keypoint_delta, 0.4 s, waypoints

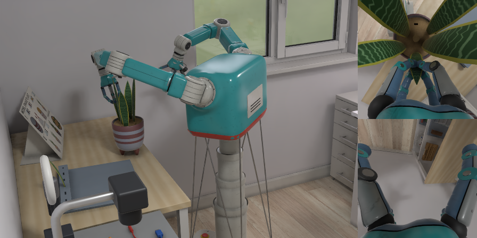R -81 663 2342, -35 93 9, -91 -37 19, 126, tips 0 -94 107, 94 0 109, 0 95 109, -95 0 109. L -336 662 2039, 25 95 -21, 17 -26 -95, 3, tips 0 7 123, 8 0 123, 0 -9 123, -9 0 123. Base. Camera 920, -2 35 94, 100 5 0

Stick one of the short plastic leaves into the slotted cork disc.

R500500500500500500500500499t500499500i502500498m500500500r501500500 L500501500504493478497505521t500514500i514500499m500486500r485500500 B500500500
